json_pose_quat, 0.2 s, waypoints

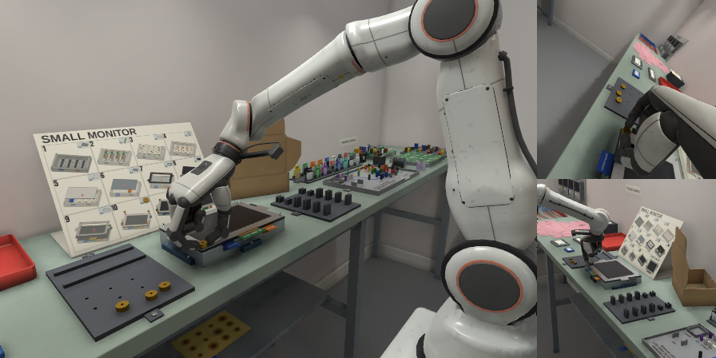R 526 190 39, 1 5 -100, 11 99 5, 4, tips 25 47 153, 26 84 156, 9 61 100, -14 57 89, -30 56 81. Base. Camera 11 531 339, 66 -71 -25, -73 -68 -2
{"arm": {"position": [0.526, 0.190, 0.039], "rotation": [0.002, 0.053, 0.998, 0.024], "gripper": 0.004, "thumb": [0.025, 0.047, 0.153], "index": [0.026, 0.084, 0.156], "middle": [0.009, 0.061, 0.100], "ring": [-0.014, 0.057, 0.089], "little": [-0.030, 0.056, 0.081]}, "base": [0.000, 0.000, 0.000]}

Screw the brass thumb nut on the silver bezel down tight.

{"arm": {"position": [0.525, 0.188, 0.039], "rotation": [0.005, 0.213, 0.977, 0.023], "gripper": 0.000, "thumb": [0.025, 0.050, 0.152], "index": [0.027, 0.078, 0.154], "middle": [0.009, 0.061, 0.096], "ring": [-0.014, 0.057, 0.085], "little": [-0.029, 0.057, 0.078]}}
